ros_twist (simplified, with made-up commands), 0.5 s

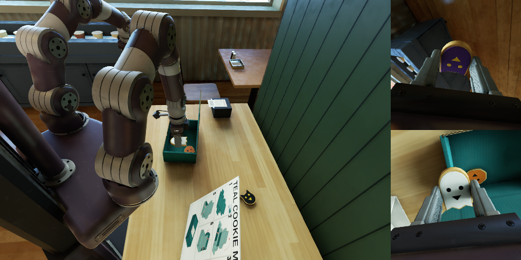R 360 -70 932, 3 -1 -100, 79 61 2, 50. L 540 474 1123, 28 49 -83, -90 -18 -41, 52. Base. Camera -47 -473 1545, 57 44 -69, 64 -77 3

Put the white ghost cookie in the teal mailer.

right_twist: {linear: {x: 0.024, y: 0.053, z: -0.199}, angular: {x: -0.01, y: 0.07, z: -0.02}}
right_gripper: {position: 0.048}
left_twist: {linear: {x: 0.000, y: 0.001, z: 0.000}, angular: {x: 0.00, y: 0.00, z: 0.00}}
left_gripper: {position: 0.050}
cmd_vel: {linear: {x: 0.000, y: 0.000}, angular: {z: 0.000}}
